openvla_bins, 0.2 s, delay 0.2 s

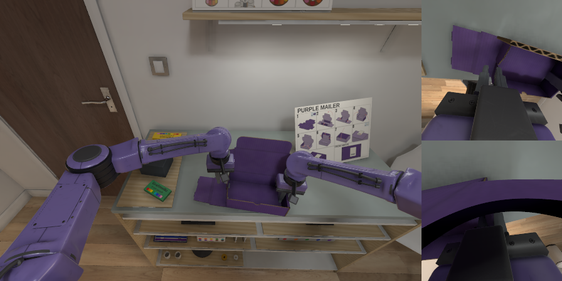R 288 231 689, 0 76 65, 99 11 -13, 13. L 44 151 678, 10 73 67, 99 -4 -11, 16. Base. Head 14 41. Camera 1465, 0 -76 -65

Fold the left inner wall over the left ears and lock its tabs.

129 128 128 130 125 132 11 102 126 129 135 128 89 25 128 128 128 128 128
